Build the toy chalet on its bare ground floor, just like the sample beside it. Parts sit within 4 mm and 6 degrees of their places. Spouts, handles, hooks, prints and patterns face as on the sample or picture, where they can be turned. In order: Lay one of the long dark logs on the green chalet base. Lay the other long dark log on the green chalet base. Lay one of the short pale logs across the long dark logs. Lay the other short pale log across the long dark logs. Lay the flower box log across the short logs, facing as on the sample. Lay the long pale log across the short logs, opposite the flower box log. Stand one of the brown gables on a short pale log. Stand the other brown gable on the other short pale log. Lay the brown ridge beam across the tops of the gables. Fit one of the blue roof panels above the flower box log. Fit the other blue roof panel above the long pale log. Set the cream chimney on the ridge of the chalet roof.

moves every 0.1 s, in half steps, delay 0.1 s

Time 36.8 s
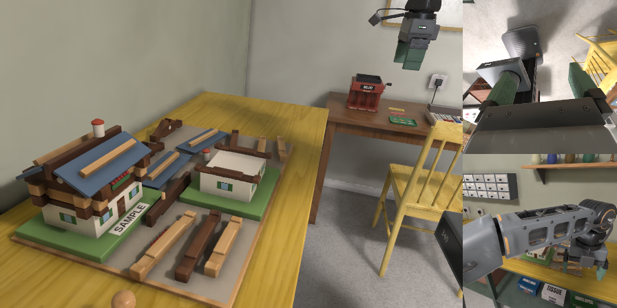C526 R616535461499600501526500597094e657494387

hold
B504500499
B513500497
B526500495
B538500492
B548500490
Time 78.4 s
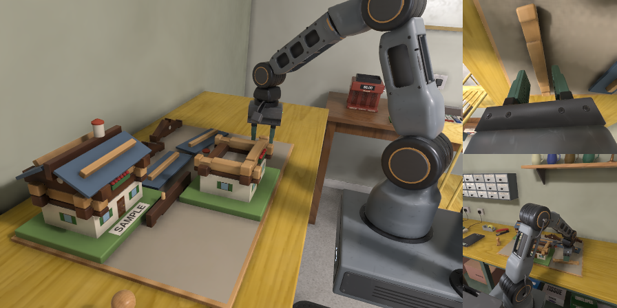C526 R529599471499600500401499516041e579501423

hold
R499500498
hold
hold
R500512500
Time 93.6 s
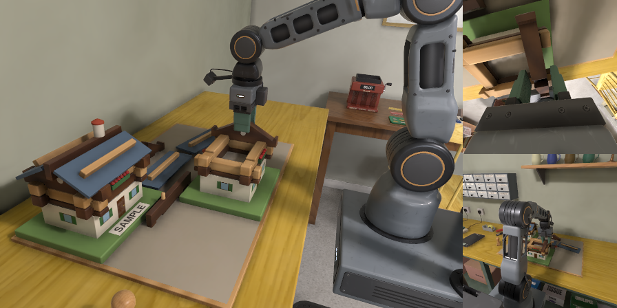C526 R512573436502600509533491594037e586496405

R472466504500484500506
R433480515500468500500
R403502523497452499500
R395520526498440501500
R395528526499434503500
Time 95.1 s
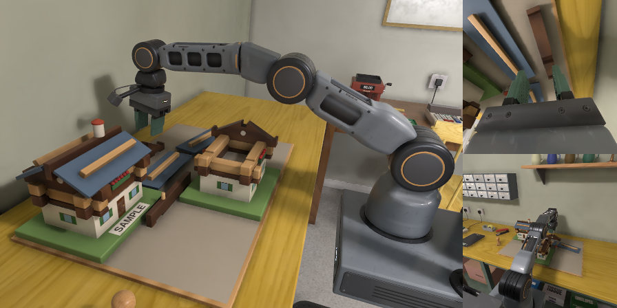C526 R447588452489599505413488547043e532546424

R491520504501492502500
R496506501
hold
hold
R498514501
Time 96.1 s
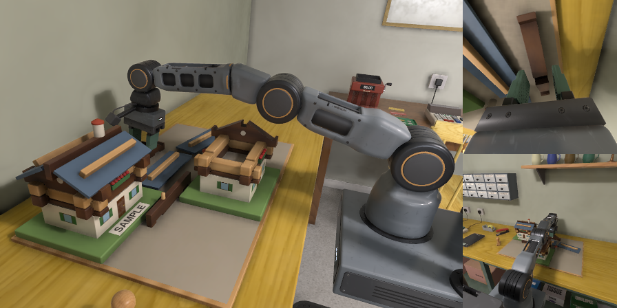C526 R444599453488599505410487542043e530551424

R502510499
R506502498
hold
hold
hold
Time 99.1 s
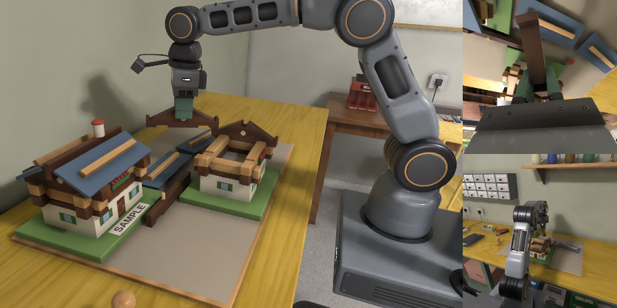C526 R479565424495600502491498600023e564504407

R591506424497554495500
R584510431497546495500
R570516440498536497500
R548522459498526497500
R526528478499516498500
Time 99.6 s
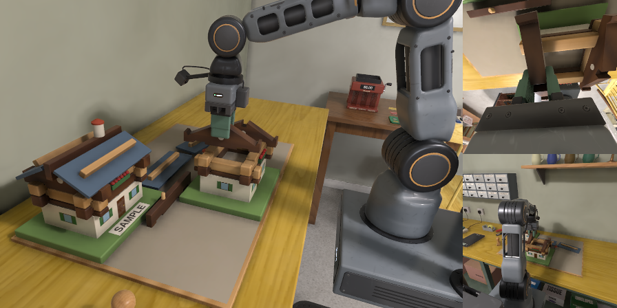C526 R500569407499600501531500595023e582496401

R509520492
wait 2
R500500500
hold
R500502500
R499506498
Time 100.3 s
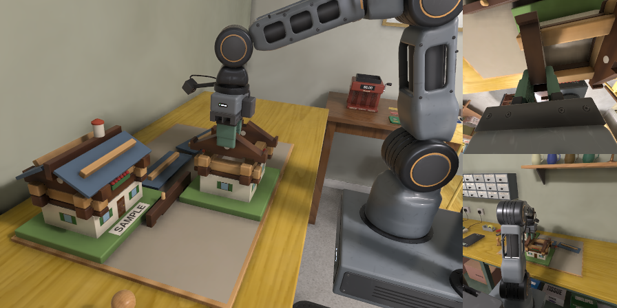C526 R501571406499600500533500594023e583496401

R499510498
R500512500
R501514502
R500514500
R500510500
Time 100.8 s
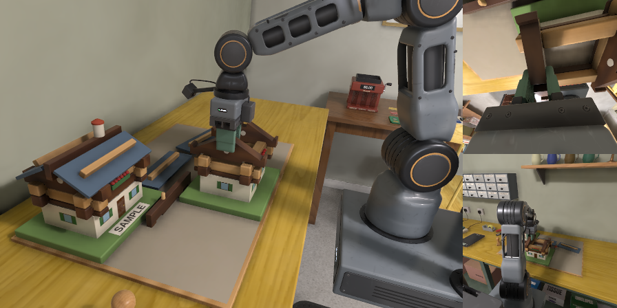C526 R501575406499600500533500594023e581497401

R500506500
R500502500498502501500
hold
R500502500500500500500
hold
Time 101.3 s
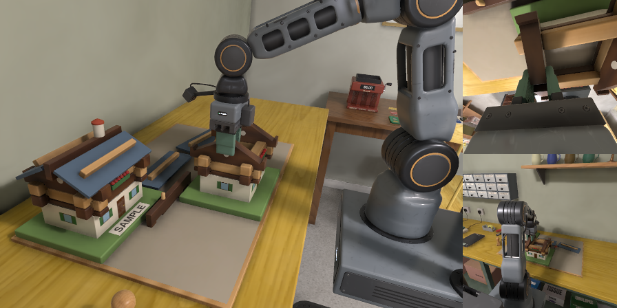C526 R501576406499600500534501594023e581497401

R500502500500500500514
hold
hold
hold
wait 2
R498496501
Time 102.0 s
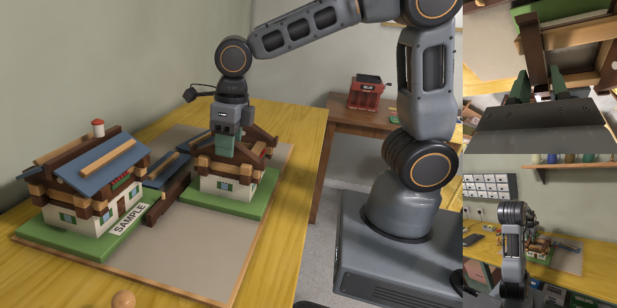C526 R501576406499600500534501594037e581497401

R499480503500502500500
R496464501501508502496
R482448490501526504500
R463444476501546509500
R447474458502558511500
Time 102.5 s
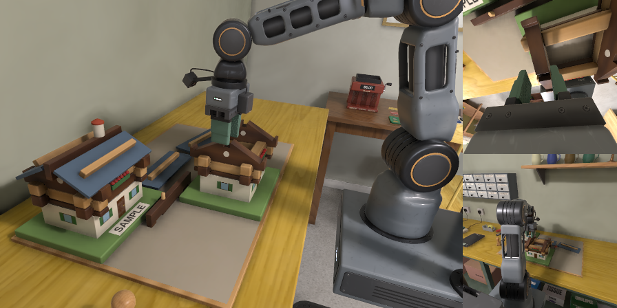C526 R497565403495600501552502586033e582496400

R439510444500566514500
R439534440498570516500
R444542443497572517500
R446548450493572519500
R446556454492572520500
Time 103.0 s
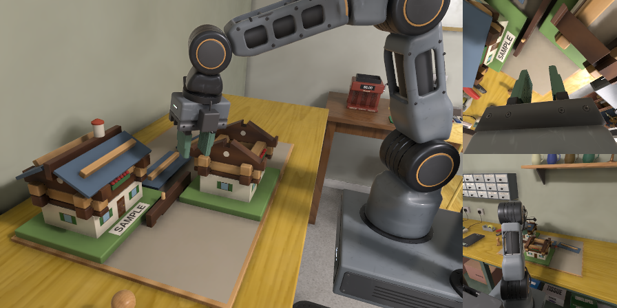C526 R481573388483598505592514536033e570501396

R446566461489570519500
R448572472489566519500
R457572482489556517500
R466568491490546514500
R473554499493532512500
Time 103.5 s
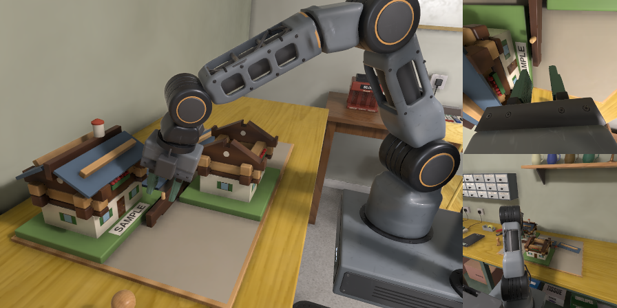C526 R468592381473596509593529478033e557508391

R482538502495520508500
R494520502498510504500
hold
hold
hold
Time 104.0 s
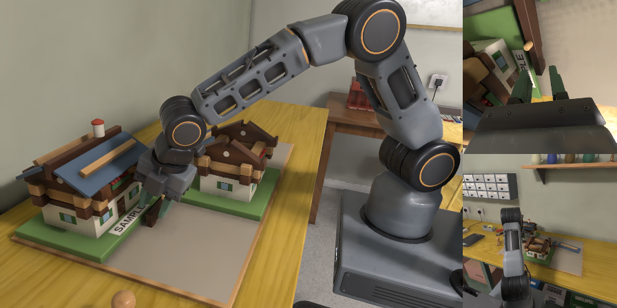C526 R466597381470595510590532469033e555510391

R497508502
R495516503
R493520504
R494520502
R496516501
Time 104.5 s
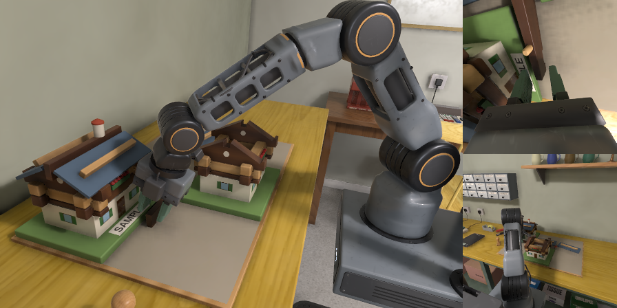C526 R464601382470595510590532469033e552512391

R498512501
R503506501
R508504497
hold
R502500499
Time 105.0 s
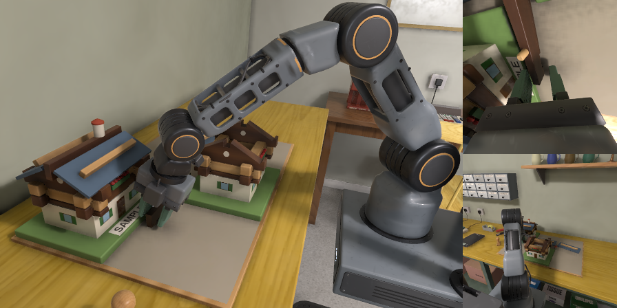C526 R465603382470595510590532469033e552512391

hold
R502500499500498500467
hold
hold
hold
hold
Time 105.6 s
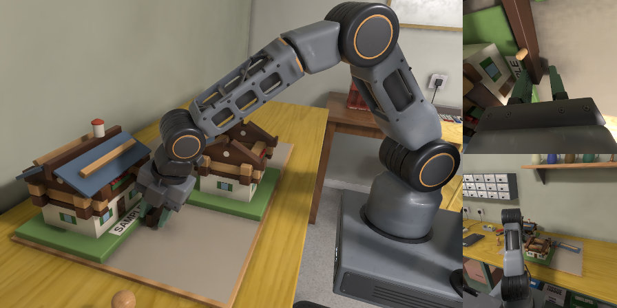C526 R465603382470595509590532470023e552512391

hold
hold
hold
hold
hold
R501484502501494497500
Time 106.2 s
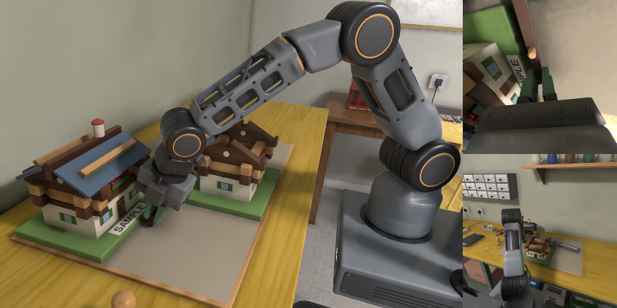C526 R465602382470595509590532470012e552512391

R506460501504486495500
R512430507510466493500
R519414511515446490500
R527410523516434487500
R531418532517428486500
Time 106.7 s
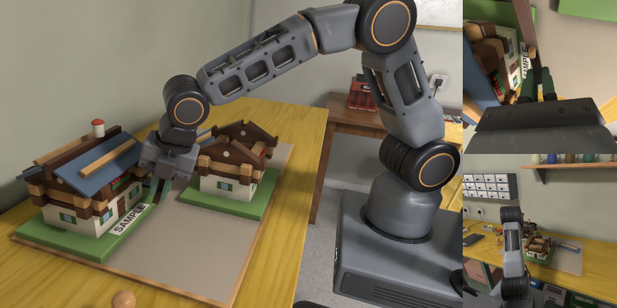C526 R470584384473596508596526509012e561506393

R536428541517422486500
R540438546516420485500
R542448554516420485500
R542456556516420487500
R544462557513418487500
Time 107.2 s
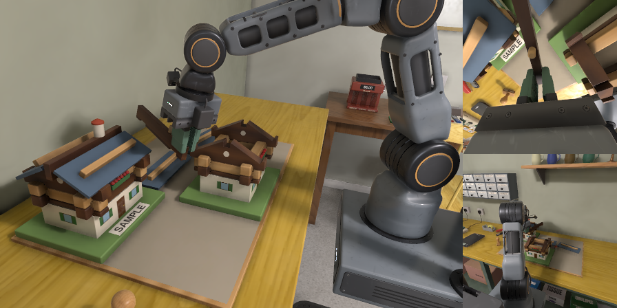C526 R481567397481598506564508576012e573499399

R546468559513418487500
R544472560511416488500
R545474561510418489500
R546474563510418489500
R546476563507416488500
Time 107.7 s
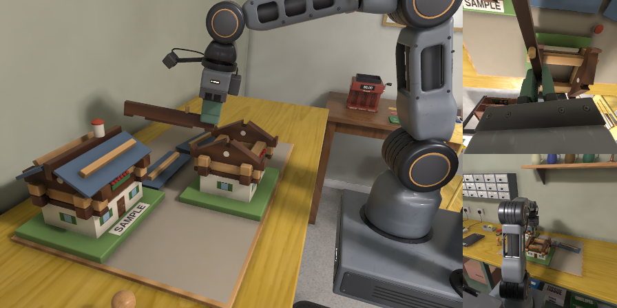C526 R493559414488599503491496600012e583496402

R547476565505418490500
R549474568506418491500
R553478570505418492500
R554488572502422492500
R547512565502430492500
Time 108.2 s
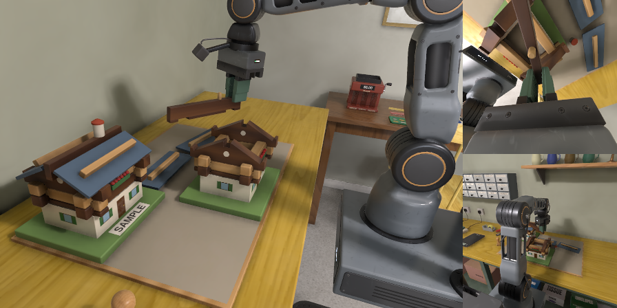C526 R508554433495600500424496565012e590495404

R538534551500440493500
R522542531501458494500
R509538513501472497500
R502522503
R500508500500496500500
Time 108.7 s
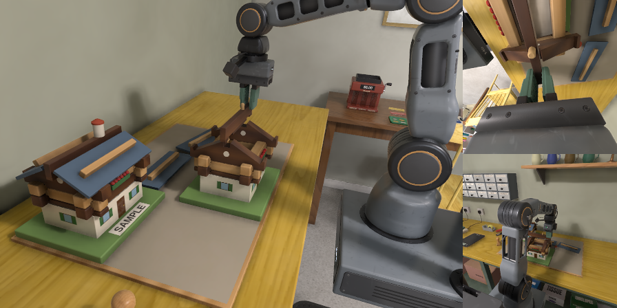C526 R513563441499600500406499534012e589495406

hold
hold
R500500500499500503500
R501502502
R501506502
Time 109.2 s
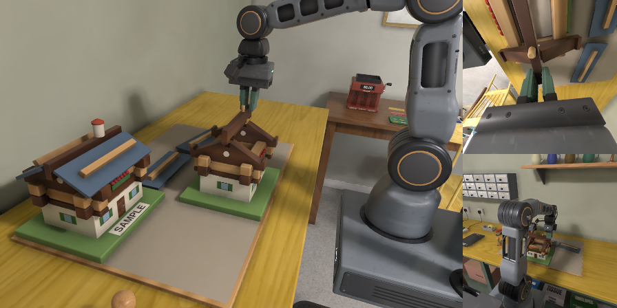C526 R514563441498600500406498533012e590495406

R498510501
R500514500
R500514500
R500514500
R500514500
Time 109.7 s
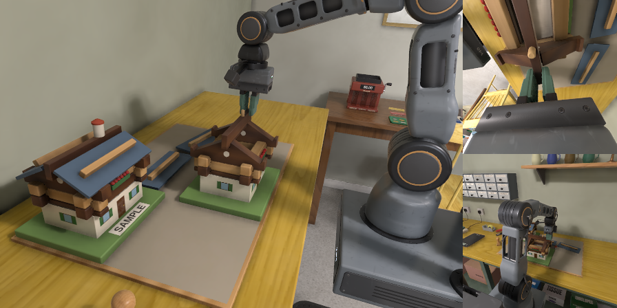C526 R513567441498600500406498533012e589495406

R500510500
R500506500
hold
hold
R500500500
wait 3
R500500500500500500515
hold
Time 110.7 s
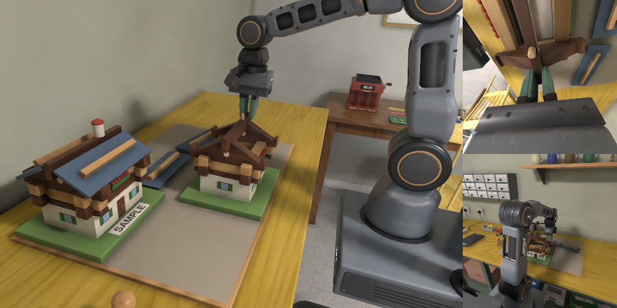C526 R514568441498600500406498533012e589495406

hold
hold
hold
hold
R500492500
R498474501
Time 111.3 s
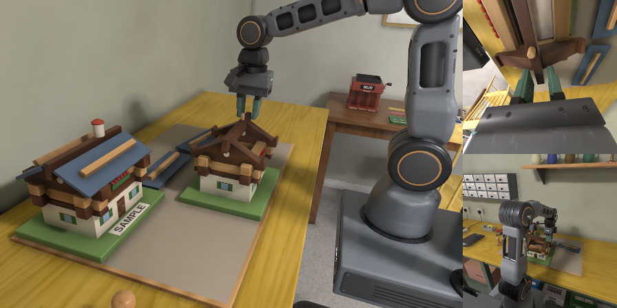C526 R514568441498600500406498533027e589495406

R491464515500502500504
R470474549500506500500
R448500577500508500500
R438532591499510498500
R437554594500512500500
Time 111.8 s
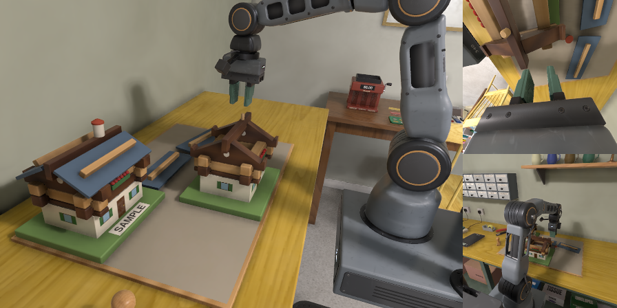C526 R505563453498600500407498537031e577499414

R436564597500514500500
R437566594500514500500
R439574590503512501500
R447580580503510501500
R460584560501510502500
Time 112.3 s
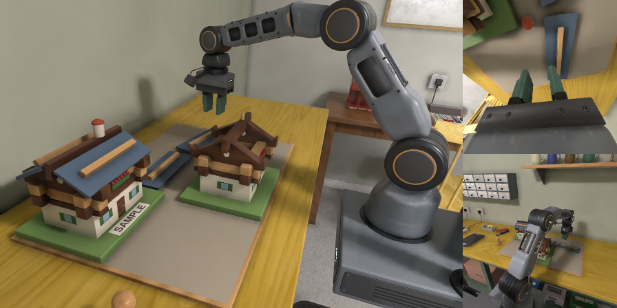C526 R489582479499600500412499548031e556518432

R474580541501508502500
R487564520
R494542506500502500500
R498520501500502500500
hold
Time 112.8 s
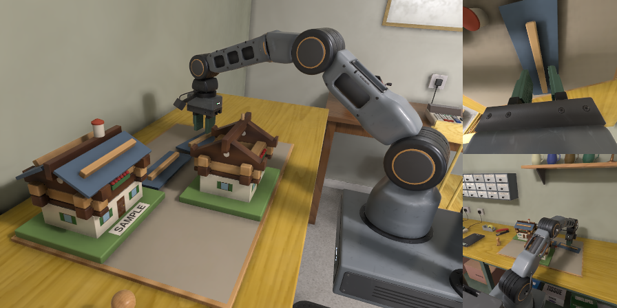C526 R484598486499600500415500553031e551527438

hold
hold
R500508500
R500518500
R502524499
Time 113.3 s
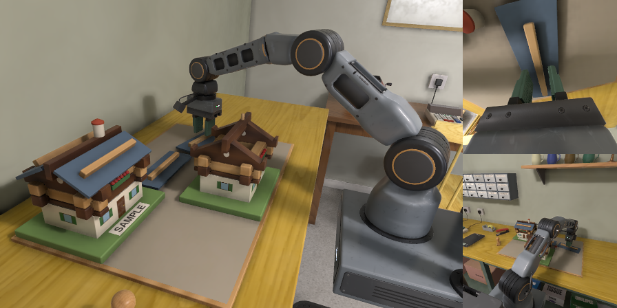C526 R484601486499600500415499553031e550527438

R500522500
R500516500
R500512500
hold
R500502500
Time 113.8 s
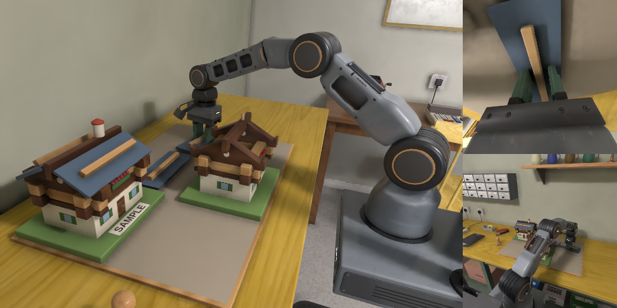C526 R484605486499600500415499553031e550528439

R500500500500500500470
hold
hold
hold
hold
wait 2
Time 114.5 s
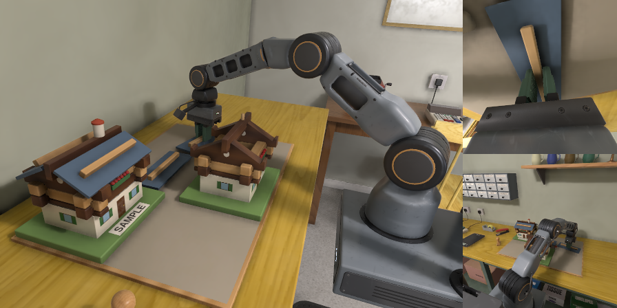C526 R484605486499600500415499553012e550528439

hold
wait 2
R500478500
R501450497501500502500
R505420490502498506500
R510398479504496509500
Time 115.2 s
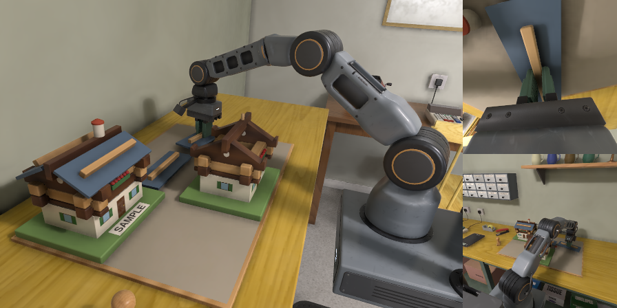C526 R484598486498600501415498553012e552524436

R518390462505494511500
R525392443504494514500
R534402428504492514500
R542416418507492514500
R547430407507492514500
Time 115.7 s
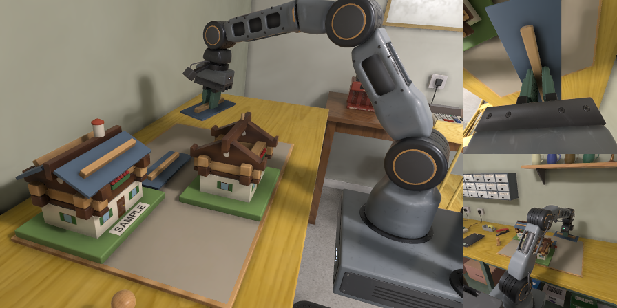C526 R491569471485599505413484547012e571503420

R550440401505492516500
R549444399505492516500
R551448395508492516500
R553454394508492516500
R553464394507492514500
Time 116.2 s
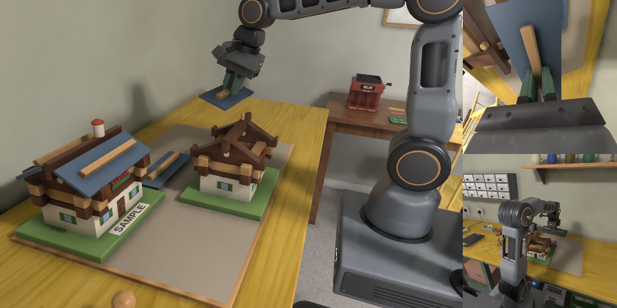C526 R504553443469594511414467538012e599494401

R553490394506494513500
R549520399506494513500
R537554425505494511500
R521576455503496508500
R508570480502498506500
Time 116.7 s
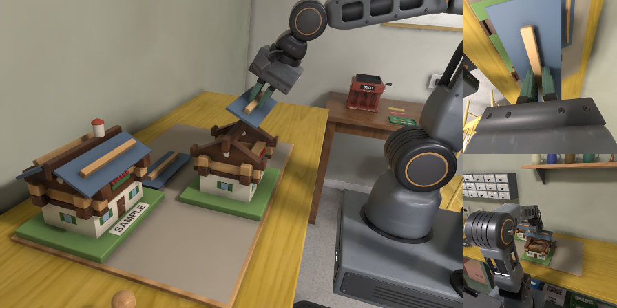C526 R517558419457589515416455531012e620496397

R503548493502498503500
R501526497
hold
hold
hold
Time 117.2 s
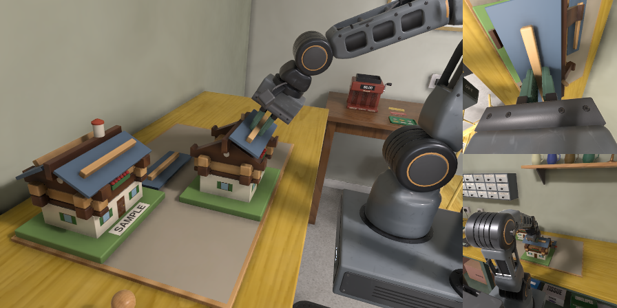C526 R517567417455588515417453530012e619496397

R501502502
R501506502
R500510500
R500514500
R500514500
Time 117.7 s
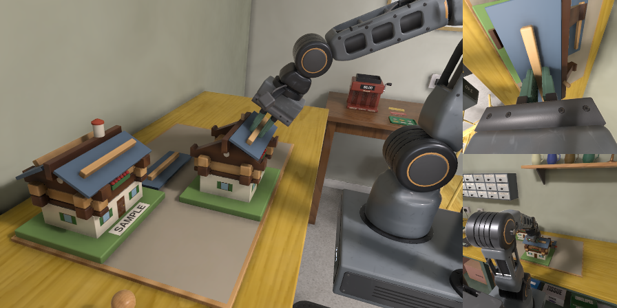C526 R517569417455588515417453530012e618496397

R500510500
R502510499
R502510499
R502508499
hold
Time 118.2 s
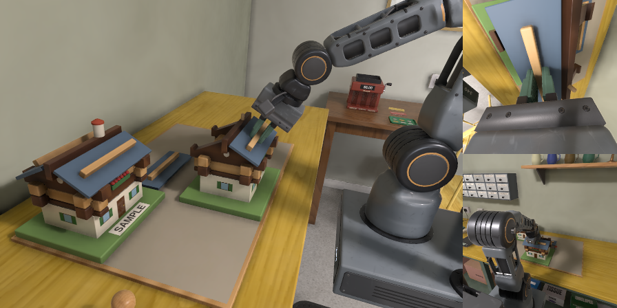C526 R517572417455588515417452530012e617495397

R501504502500500500500
hold
R500502500
hold
R500502500500500500515
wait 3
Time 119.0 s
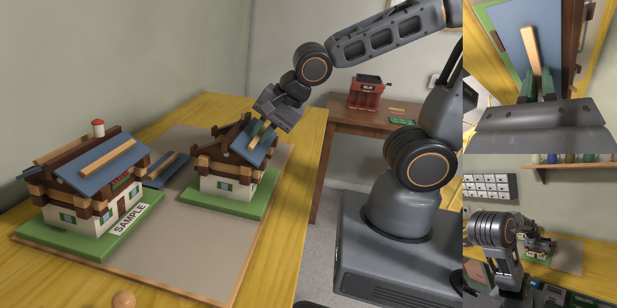C526 R517572417455588515417452530012e617495397

hold
hold
R502498499
R507482493
R509462485500500500504
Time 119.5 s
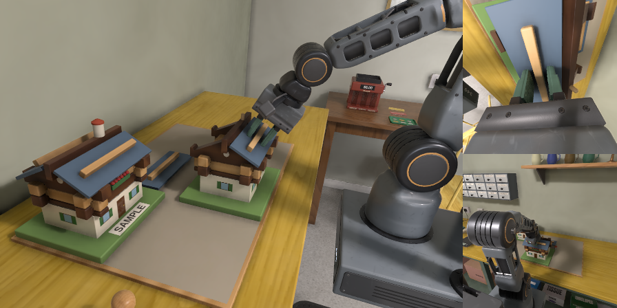C526 R518572417455588515417452530027e619496397

R494440473
R469430468499500498500
R432452492496500491500
R402484521495500484500
R388510540494500480500
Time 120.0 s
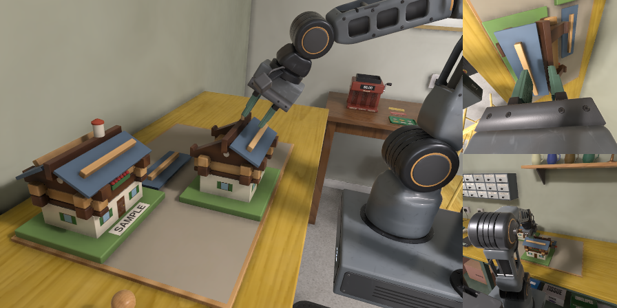C526 R508558412459590514415457530031e607494399

R390520548493500478500
R392528551492500477500
R397540551491500475500
R405556548491500475500
R414572547492500477500
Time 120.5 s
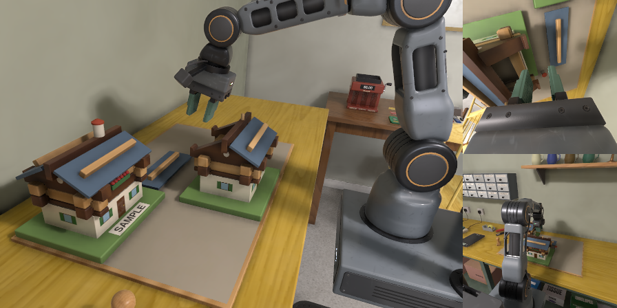C526 R479565425481598506408480533031e567502407

R428588543493500478500
R441598538492500481500
R458598530494500487500
R471590526497500492500
R483568518
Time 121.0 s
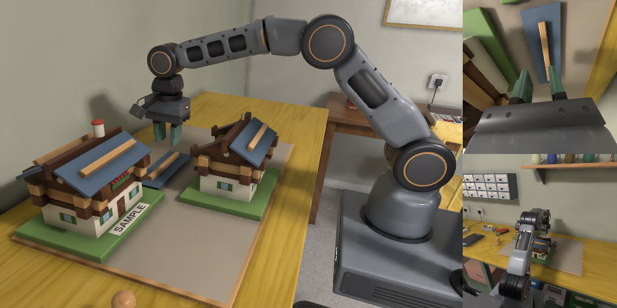C526 R463590435498600500406499533031e543523415

R490548511
R496524505
hold
hold
R500510500
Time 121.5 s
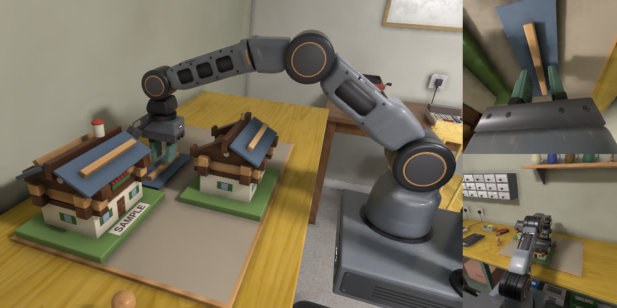C526 R461599437499600500406499533031e541526416

R500520500
R500524500
R500522500
R500518500
R500512500
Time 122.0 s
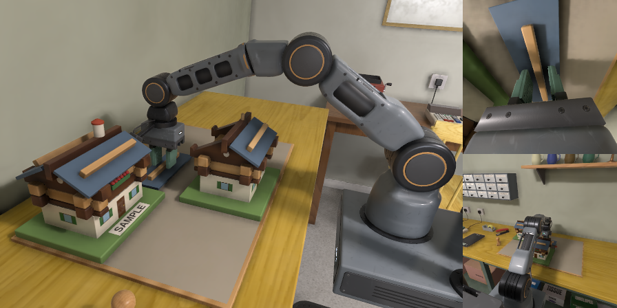C526 R461604437499600500406499533031e539528417

hold
hold
R500500500500500500470
hold
hold
hold
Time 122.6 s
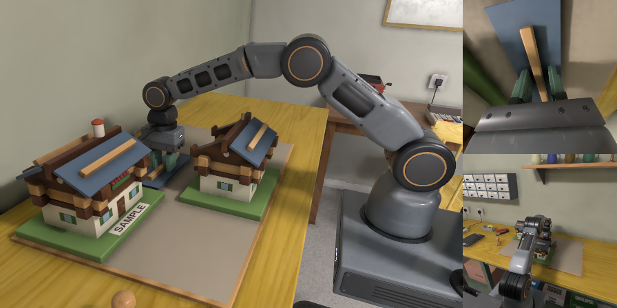C526 R461605437499600500406499533024e539528417

hold
hold
hold
hold
R502478499499500498500
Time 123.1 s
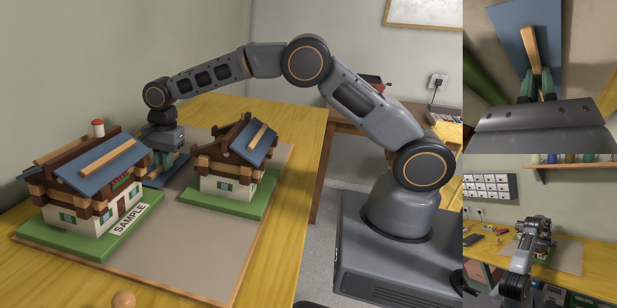C526 R461605437499600500406499533012e539528417

R504452499498500494500
R514420496497500488500
R525398491494500480500
R548388483490500473500
R570392476488500467500
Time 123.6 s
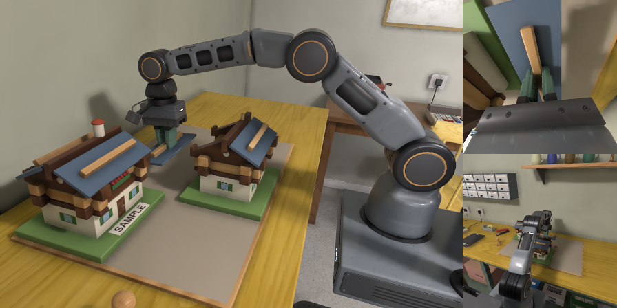C526 R467583435513599495407514533012e542524416

R589404468489500464500
R599420464488500467500
R600442463490500471500
R591466467492500477500
R561498477493500483500
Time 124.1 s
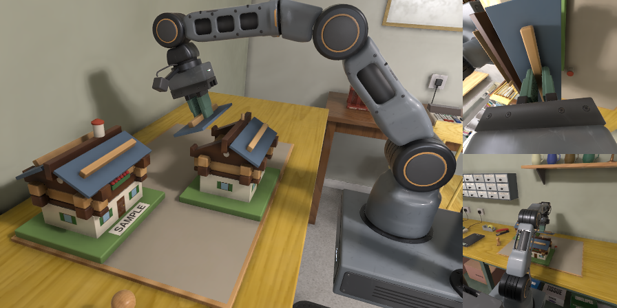C526 R492564426539591486414541530012e555511412

R531522489497500488500
R509522496498500494500
hold
hold
hold
